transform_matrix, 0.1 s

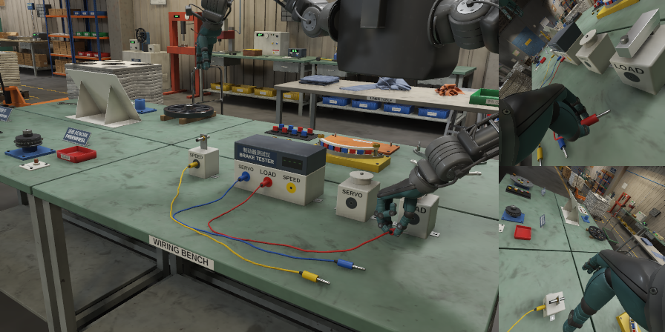R 363 -460 391, 8 3 -100, -42 -91 -6, 96, tips 15 -12 123, 21 106 124, 4 106 125, -13 107 122. L 328 267 71, 14 3 -99, 2 100 3, 8, tips 15 -35 124, 24 -59 126, 6 -56 125, -10 -42 56. Base. Camera 1195 766 536, -61 -72 -32, -77 64 1
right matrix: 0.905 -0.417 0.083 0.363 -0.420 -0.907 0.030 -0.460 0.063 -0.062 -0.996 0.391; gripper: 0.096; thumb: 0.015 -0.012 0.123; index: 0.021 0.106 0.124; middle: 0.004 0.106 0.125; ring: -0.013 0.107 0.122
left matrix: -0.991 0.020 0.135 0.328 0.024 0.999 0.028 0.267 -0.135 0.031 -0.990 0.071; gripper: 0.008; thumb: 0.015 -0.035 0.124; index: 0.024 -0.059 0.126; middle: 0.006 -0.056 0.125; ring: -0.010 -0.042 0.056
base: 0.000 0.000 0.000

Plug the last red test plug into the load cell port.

left matrix: -0.982 -0.187 0.018 0.314 -0.187 0.982 0.004 0.273 -0.018 0.000 -1.000 0.063; gripper: 0.000; thumb: 0.017 -0.057 0.115; index: 0.022 -0.047 0.122; middle: 0.006 -0.047 0.120
base: 0.000 0.000 0.001
